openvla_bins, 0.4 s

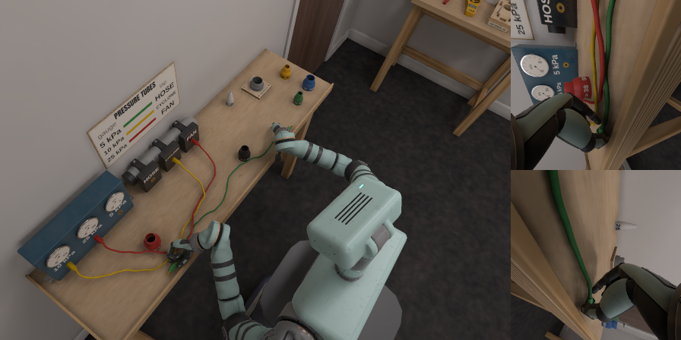R 118 -162 1501, 46 -2 89, -66 -68 33, 11, tips 13 23 104, 13 56 105, 5 36 62. L -267 308 1190, -38 87 31, 88 44 -16, 8, tips 12 -25 104, 13 -54 104, 6 -36 62. Base. Camera 1214, 9 -50 -86

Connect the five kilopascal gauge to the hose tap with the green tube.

127 129 128 128 128 128 35 128 128 128 128 128 128 128 128 128 128 128 128 128 128 128 8 128 130 129 127 126 129 128 128 126 128 128 128
